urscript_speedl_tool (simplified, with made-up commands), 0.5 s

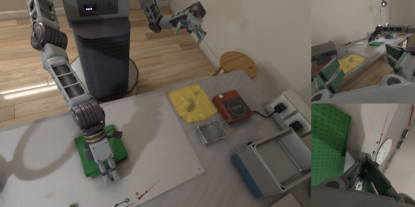R -52 658 132, 35 70 -62, 35 -71 -61, 0. L 245 538 778, -30 7 -95, -95 -15 29, 112. Camera 691, 12 82 55, 99 -15 0

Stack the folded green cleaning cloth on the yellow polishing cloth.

right: speedl(in_tool([0.000, -0.069, -0.023, 0.08, -0.02, 0.02]), a=5)
right: rq_move(255)
left: speedl(in_tool([0.000, 0.000, 0.000, 0.00, 0.00, 0.00]), a=5)
left: rq_move(0)
